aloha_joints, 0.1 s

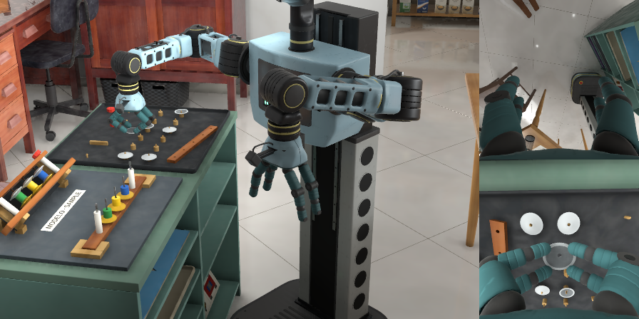R joints 102 113 -102 125 85 -92 66, 294 -464 79, -1 -1 -100, 58 -81 0, 20, tips 19 -18 109, 19 18 109, -19 18 109, -19 -18 109. L joints 125 53 -111 68 -74 105 -77, 519 402 276, 0 0 -100, 0 -100 0, 112, tips 19 66 131, 19 -66 131, -19 -66 131, -19 66 131. Torso joints 606. Base. Camera 1387 1266 947, -59 -68 -43, -74 67 -2
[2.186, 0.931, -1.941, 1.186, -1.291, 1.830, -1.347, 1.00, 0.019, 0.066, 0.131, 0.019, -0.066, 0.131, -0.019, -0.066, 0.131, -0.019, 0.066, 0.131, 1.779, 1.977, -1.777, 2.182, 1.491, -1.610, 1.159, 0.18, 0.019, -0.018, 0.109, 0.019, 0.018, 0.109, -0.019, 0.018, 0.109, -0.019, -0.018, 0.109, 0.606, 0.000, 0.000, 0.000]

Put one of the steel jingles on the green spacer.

[2.186, 0.932, -1.941, 1.185, -1.291, 1.830, -1.348, 1.00, 0.019, 0.066, 0.131, 0.019, -0.066, 0.131, -0.019, -0.066, 0.131, -0.019, 0.066, 0.131, 1.787, 1.696, -1.767, 2.152, 1.558, -1.600, 1.405, 0.04, 0.019, -0.015, 0.108, 0.019, 0.016, 0.107, -0.019, 0.014, 0.108, -0.019, -0.015, 0.107, 0.606, 0.000, 0.000, 0.000]
